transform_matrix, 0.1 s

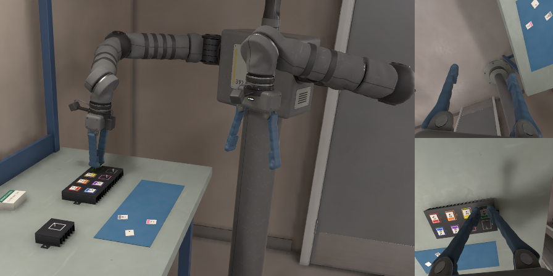R 607 -214 904, 4 -9 -100, -88 -48 1, 17. L 529 296 1058, 0 0 -100, -11 -99 0, 124. Camera 1306 779 1404, -74 -59 -32, -64 77 6
right matrix: 0.482 -0.876 0.038 0.607 -0.871 -0.483 -0.088 -0.214 0.095 0.009 -0.995 0.904; gripper: 0.017
left matrix: 0.994 -0.106 0.000 0.529 -0.106 -0.994 -0.001 0.296 0.001 0.000 -1.000 1.058; gripper: 0.124

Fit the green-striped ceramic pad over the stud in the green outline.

right matrix: 0.482 -0.876 0.038 0.607 -0.871 -0.483 -0.088 -0.214 0.095 0.009 -0.995 0.901; gripper: 0.011
left matrix: 0.994 -0.107 0.000 0.529 -0.107 -0.994 0.000 0.296 0.000 0.000 -1.000 1.058
